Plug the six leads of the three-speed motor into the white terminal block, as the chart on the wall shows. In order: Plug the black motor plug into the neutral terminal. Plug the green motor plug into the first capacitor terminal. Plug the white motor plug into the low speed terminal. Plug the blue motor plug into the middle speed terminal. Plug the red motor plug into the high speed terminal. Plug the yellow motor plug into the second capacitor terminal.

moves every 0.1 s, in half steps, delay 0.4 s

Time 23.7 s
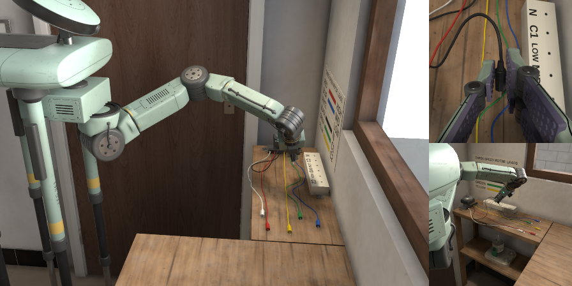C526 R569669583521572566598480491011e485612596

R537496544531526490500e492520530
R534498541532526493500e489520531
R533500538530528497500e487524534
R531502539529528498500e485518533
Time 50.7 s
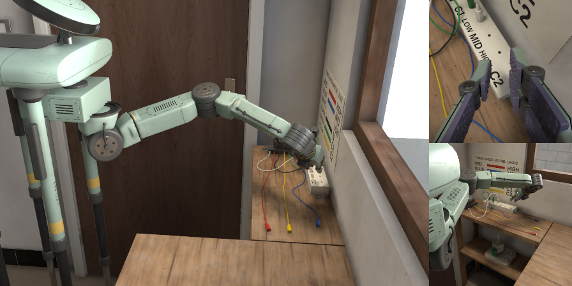C526 R584669558539568562584500446020e494623584

R494506446469484514500
R494508446467484513500
R494512446467484513500
R494514443464482514500
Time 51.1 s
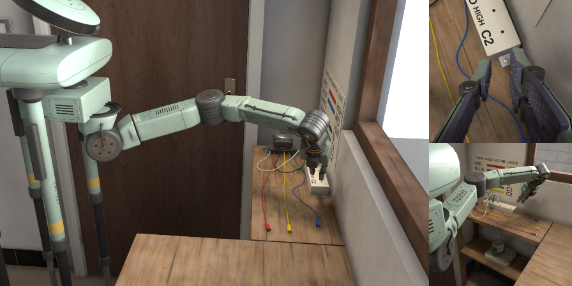C526 R583669546523585547590500456020e498625574

R494520443465484512500
R494528443463484511500
R493540440464486509500
R493552445468488507500e504532509
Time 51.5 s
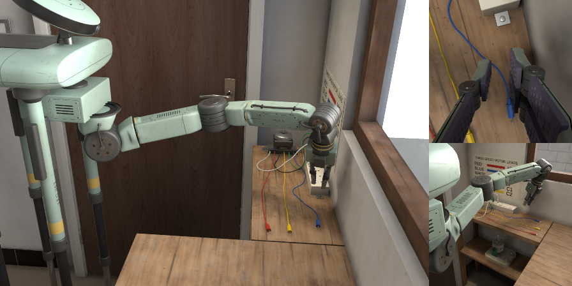C526 R582670534510596528594500467020e500628565

R495554460479492504500
R498548480487496502500
R499530490
R499512497
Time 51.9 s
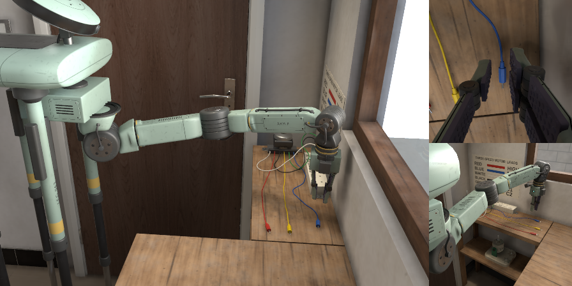C526 R580677522500600504597500477020e501633561

hold
hold
R500520500
R498538499497502501500
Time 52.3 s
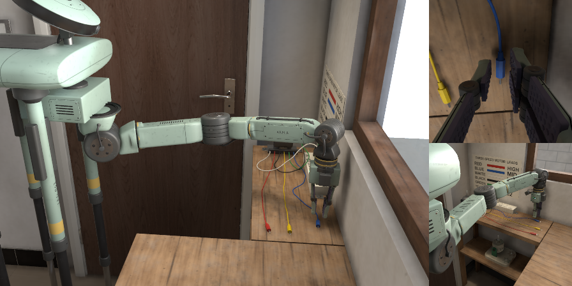C526 R580685518499600495598500480020e502639563

R498542499
R500528500
R500514500
hold
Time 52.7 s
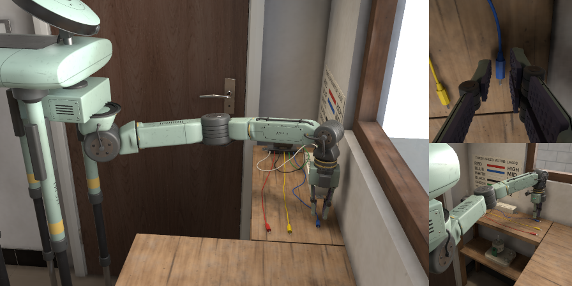C526 R580688518499600495598500480020e502640563

hold
hold
R500500500500500500480
hold
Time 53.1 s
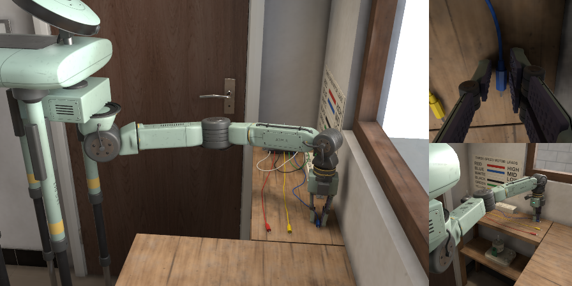C526 R579693518499600494598500479020e502644565

hold
hold
hold
hold
R500496500
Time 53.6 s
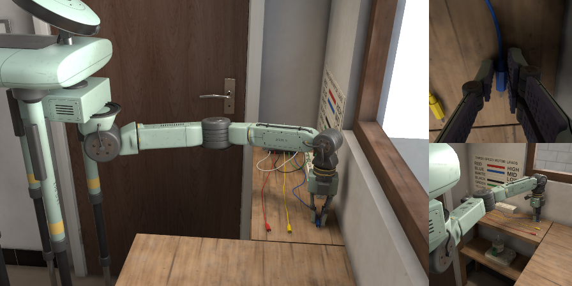C526 R579693518499600494598500479012e502644565

R501476505505500499500
R502452513511498497500
R504438525522498494500
R503440539532496493500
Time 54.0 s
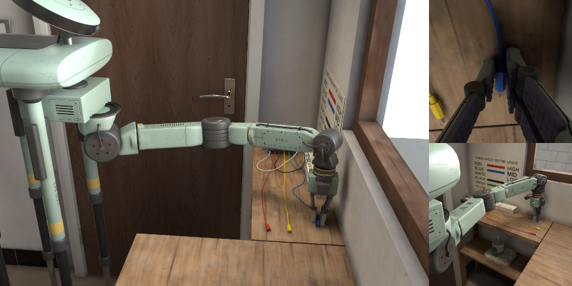C526 R579693518499600494598500479012e502644565

R505448547538494490500e498454483
R505460547539492488500e494460490
R506468545538492487500
R506476545536492486500
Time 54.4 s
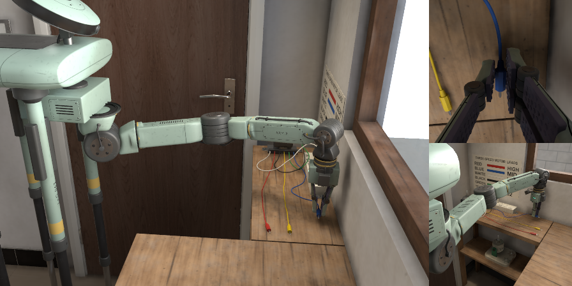C526 R580683522501600505598500480011e502639563

R508478546537494484500
R509478549538494483500
R509480549535494479500
R509484549533496480500
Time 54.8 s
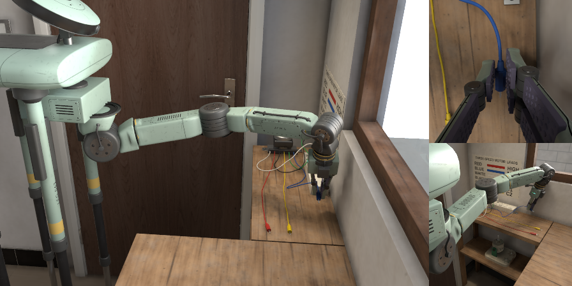C526 R581675531508595531599496485011e501631561

R509484556534498478500
R510484559534500478500
R510488562531506479500e494484538
R513490565533510480500e488480544
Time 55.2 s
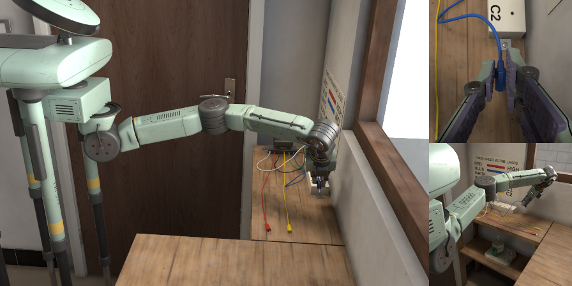C526 R583671541518582554598487487011e500628562

R514492564531514483500
R513494561531518486500
R512496558532522489500
R512500555530524492500
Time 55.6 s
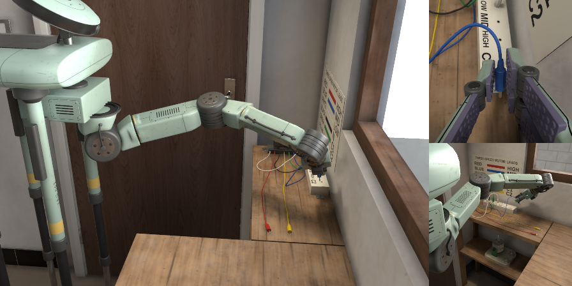C526 R585668553531563571595475481011e499626569

R512504551531524495500
R513506549530524497500
R512510546531526499500
R512516544531526499500
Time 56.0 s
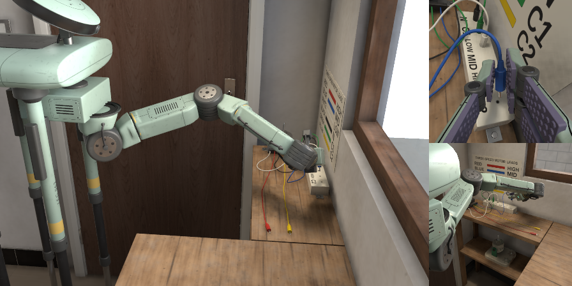C526 R587667566546542578589473462011e496623579

R510524538531526499500e487510539
R510528531531524499500e489518535
R508532523531522499500e494522526
R505532512526520499500e495520520
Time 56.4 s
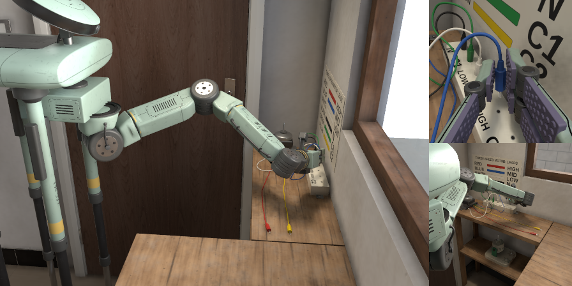C526 R590669576561525575579482442011e493621587

R502520504514512499500e496514514
Re498508508
R500500500
R499500502500500500500
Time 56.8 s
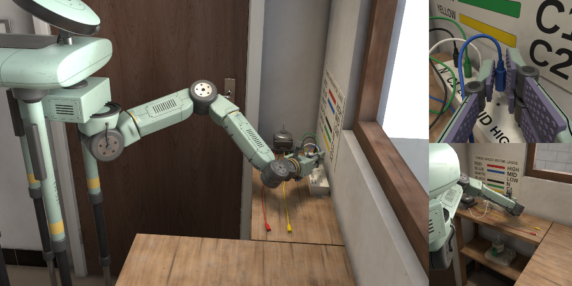C526 R591674582573509568569496427012e490624594

hold
hold
R500506500503500499500
R502510501
